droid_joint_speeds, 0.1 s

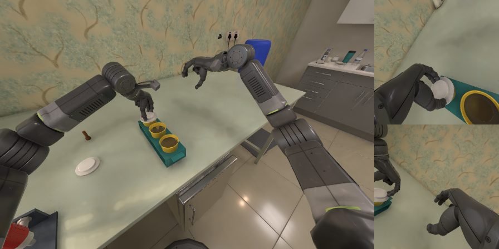R joints 79 29 -40 79 72 -63 -5, 638 -110 1226, 37 33 -87, 64 58 50, 62, tips 15 9 125, 23 85 126, 6 85 125, -10 40 66, -21 39 60. L joints 88 28 -68 86 61 -83 42, 586 99 1100, -2 0 -100, -98 20 2, 49, tips 15 -11 124, 23 -75 125, 6 -74 125, -10 -42 57, -22 -41 52. Torso joints 324. Base. Head -8 38. Camera 87 -13 1427, 77 -11 -63, -14 -99 0

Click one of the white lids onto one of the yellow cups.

[-0.01, 0.02, 0.00, 0.04, 0.00, -0.01, 0.02, 0.36, 0.000, 0.000, 0.000, 0.000, 0.000, 0.000, 0.000, 0.000, 0.000, 0.000, 0.000, 0.000, 0.000, 0.000, 0.000, 0.04, 0.00, 0.03, 0.02, 0.02, -0.05, 0.00, 0.64, 0.000, 0.000, 0.000, 0.000, 0.000, 0.000, 0.000, 0.000, 0.000, 0.000, 0.000, 0.000, 0.000, 0.000, 0.000, 0.001, 0.000, 0.000, 0.00, 0.00, 0.00]
